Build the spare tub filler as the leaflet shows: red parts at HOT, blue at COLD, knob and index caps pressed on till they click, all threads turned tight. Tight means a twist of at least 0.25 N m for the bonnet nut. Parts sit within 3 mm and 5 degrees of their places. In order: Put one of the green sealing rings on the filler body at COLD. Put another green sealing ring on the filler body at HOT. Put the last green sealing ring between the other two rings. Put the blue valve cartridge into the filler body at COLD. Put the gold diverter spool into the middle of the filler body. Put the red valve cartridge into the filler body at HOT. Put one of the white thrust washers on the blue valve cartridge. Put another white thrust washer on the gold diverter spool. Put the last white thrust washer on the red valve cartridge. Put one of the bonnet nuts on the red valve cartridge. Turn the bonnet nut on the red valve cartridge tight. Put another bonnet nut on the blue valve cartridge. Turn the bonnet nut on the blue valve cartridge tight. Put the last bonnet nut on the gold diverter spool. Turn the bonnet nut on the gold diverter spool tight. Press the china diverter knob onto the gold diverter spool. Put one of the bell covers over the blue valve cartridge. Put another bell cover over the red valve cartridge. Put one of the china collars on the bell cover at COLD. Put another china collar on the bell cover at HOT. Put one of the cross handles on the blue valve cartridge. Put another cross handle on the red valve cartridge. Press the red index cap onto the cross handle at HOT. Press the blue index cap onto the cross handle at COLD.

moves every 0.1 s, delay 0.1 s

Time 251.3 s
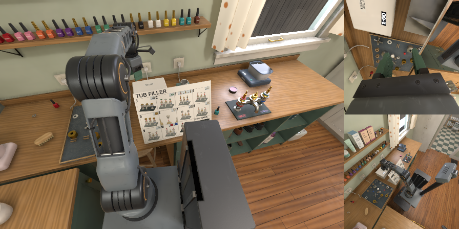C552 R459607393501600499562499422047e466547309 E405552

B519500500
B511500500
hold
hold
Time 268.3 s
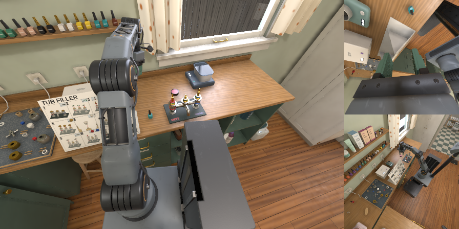C552 R456607399488598482582500443047e466557323 E405552

B516500500
B525500500
B534500500
B541500500
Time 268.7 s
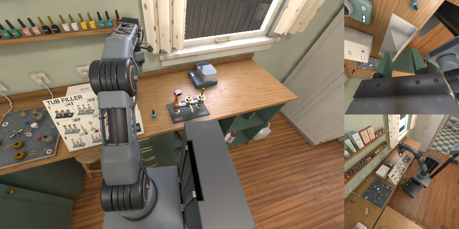C552 R456607399488598482582500443047e468557323 E405552

B548500500
B555500500
B560500500
B564500500
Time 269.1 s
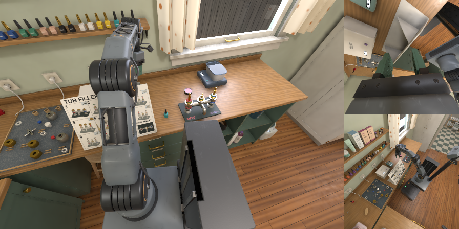C552 R456607399488598482582500443047e469557323 E405552

B567500500
B570500500
B572500500
B572500500
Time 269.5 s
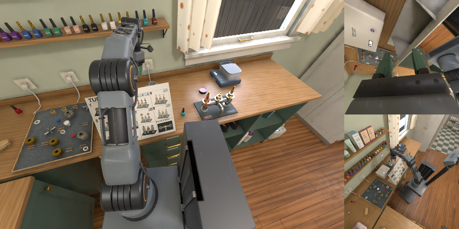C552 R456607399488598482582500443047e466557323 E405552

B570500500
B568500500
R500500500 B565500500
B561500500
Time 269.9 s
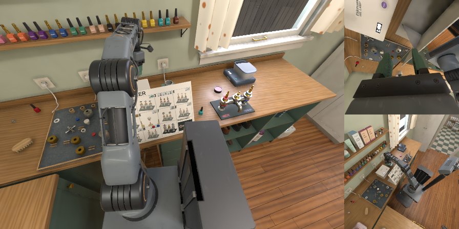C552 R456607399488598482582500443047e470557323 E405552

B555500500
B549500500
B542500500
B535500500
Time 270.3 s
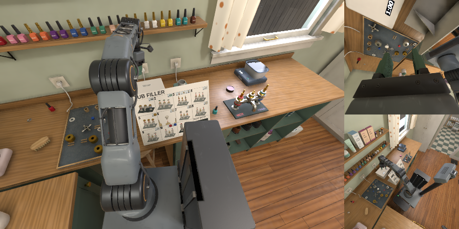C552 R456607399488598482582500443047e469557323 E405552

B526500500
B518500500
B509500500
hold
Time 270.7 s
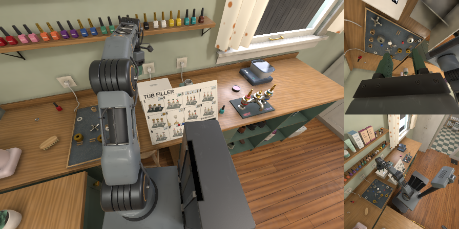C552 R456607399488598482582500443047e467557323 E405552

hold
hold
hold
R492505498499502501500
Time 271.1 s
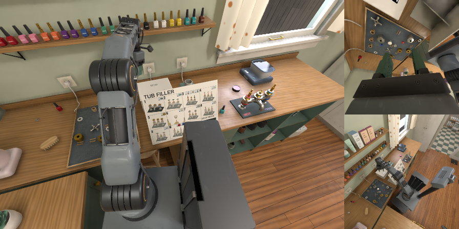C552 R456607399488598482582500443047e466557323 E405552

R482511497498505501500
R468519495497509502500
R456526493496512503500
R449531492496513504500
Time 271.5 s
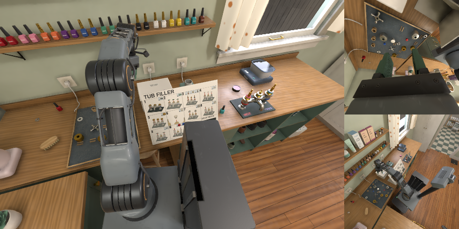C552 R446613397484597480576500435047e464557323 E405552

R445534492496514505500
R444535492496514505500
R444535491496512504500
R444536491497511504500
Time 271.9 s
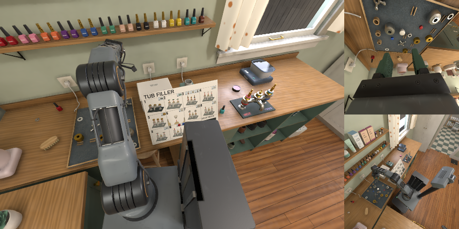C552 R423627394474594478562499422047e457559324 E405552

R445536492498510504500
R445536492499508504500
R444536491499507503500
R444534491499507503500
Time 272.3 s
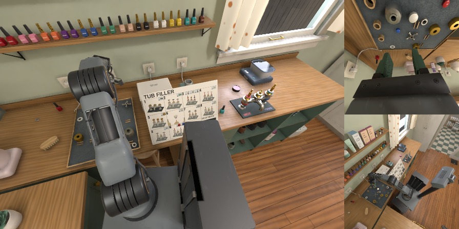C552 R399643390466592479551499414047e447565327 E405552

R443533492499508504500
R442532492499509504500
R442531491498509504500
R442530491499509504500
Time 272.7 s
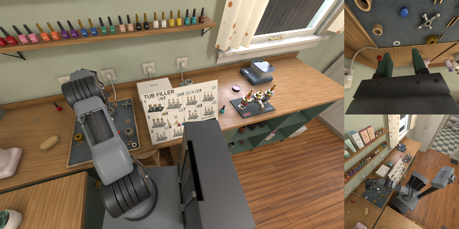C552 R378655387461590481542499409047e436575329 E405552

R445529492499509504500
R453528494499508504500
R464526495500506504500
R478521497
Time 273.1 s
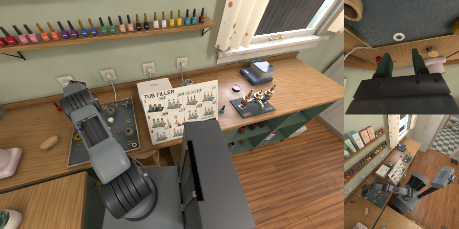C552 R356668384455588484530498405047e425590329 E405552

R489515499500502501500
R496508501
hold
hold
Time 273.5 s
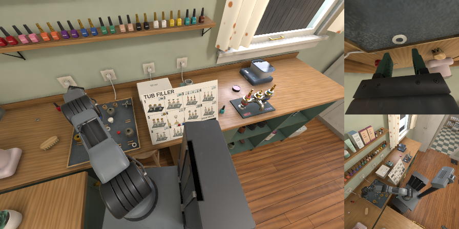C552 R349675383453587485527498404047e421597329 E405552

hold
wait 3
R500508499
R500516498
R500519499
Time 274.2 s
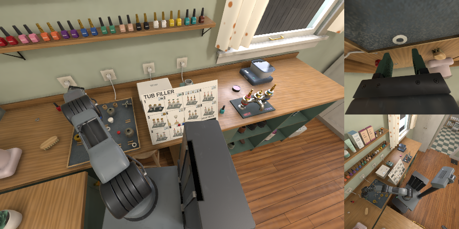C552 R349676383452587486527499404047e421598329 E405552

R500515500501500501500
R501508500
hold
hold
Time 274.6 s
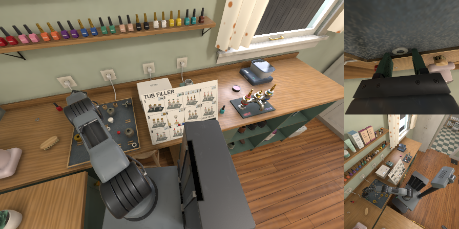C552 R349682383452587486527500404047e421601330 E405552

R500501500500500500481
hold
hold
hold
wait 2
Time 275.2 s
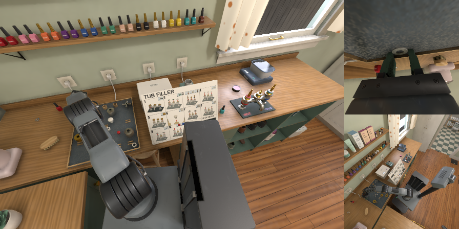C552 R349682383452587486527500404030e421601330 E405552

hold
R500501500500500500497
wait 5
R503493499500499500500
R508484499500497500500
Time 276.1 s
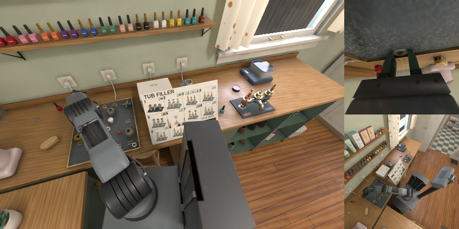C552 R350682383452587486527500404030e421601330 E405552

R521474499500492500500
R535468499500487500500
R545463499500484500500
R549460498499482500500
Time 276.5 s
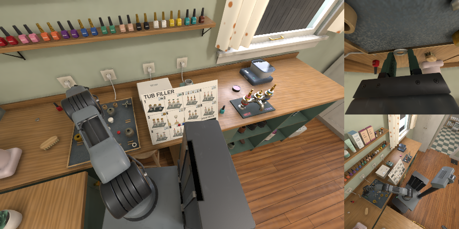C552 R358672382453586481537500407030e425590330 E405552

R551459498499481499500
R552459498500481499500
R552459498500481500500
R552459498499481500500
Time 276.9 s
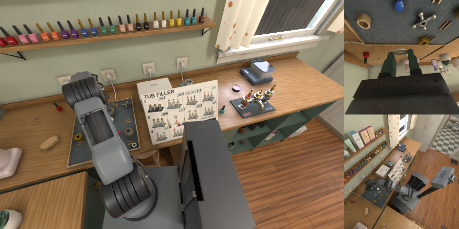C552 R379655381460587470560500420030e436575329 E405552

R552459498499481499500
R552459498499481499500
R552459498499480500500
R553459499500480500500
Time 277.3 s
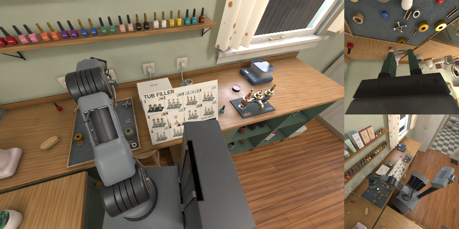C552 R401638380469586460579500439030e446565326 E405552

R554459499500481499500
R554461499499481499500
R556464500499479499500
R559468501500478500500
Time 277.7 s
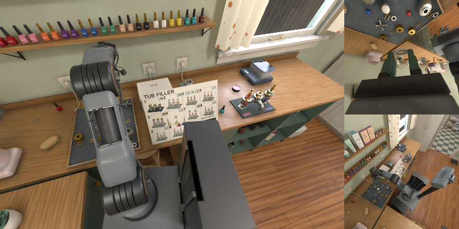C552 R423621380481586453593501464030e454559323 E405552

R561472501500478500500
R563477502499477499500
R564481503499476499500
R566486504500476499500
